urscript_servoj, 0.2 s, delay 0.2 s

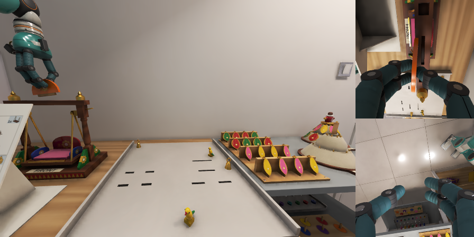R joints 4 146 -3 104 -35 70 56, 362 -407 328, 1 1 -100, -65 76 0, 29, tips 0 -24 145, 12 23 146, -12 23 147. L joints 96 138 -86 81 -67 103 11, 139 683 323, 5 -11 -99, 71 70 -4, 1, tips 0 9 145, 12 -9 146, -12 -9 146. Torso joints 478. Base. Head 46 11. Camera 173 67 287, 68 70 -20, 72 -70 0
servoj([0.0643, 2.5440, -0.0560, 1.8091, -0.6151, 1.2300, 0.9747]) # right
rq_move(196) # right
set_thumb([0.000, -0.024, 0.145]) # right
set_index([0.012, 0.023, 0.146]) # right
set_middle([-0.012, 0.023, 0.147]) # right
servoj([1.6689, 2.4119, -1.5006, 1.4196, -1.1778, 1.7928, 0.1945]) # left
rq_move(254) # left
set_thumb([0.000, 0.009, 0.145]) # left
set_index([0.012, -0.009, 0.146]) # left
set_middle([-0.012, -0.009, 0.146]) # left
set_torso([0.478])
set_base([0.000, 0.000, 0.0000])
set_head([0.7985, 0.2002])

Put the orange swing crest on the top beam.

servoj([0.0654, 2.5445, -0.0561, 1.8091, -0.6150, 1.2304, 0.9748]) # right
rq_move(195) # right
set_thumb([0.000, -0.024, 0.146]) # right
servoj([1.6560, 2.4073, -1.5116, 1.3808, -1.1835, 1.7815, 0.2053]) # left
rq_move(255) # left
set_thumb([0.000, -0.006, 0.137]) # left
set_index([0.012, 0.002, 0.141]) # left
set_middle([-0.012, 0.004, 0.140]) # left
set_base([0.000, 0.000, -0.0001])
set_head([0.7956, 0.2002])
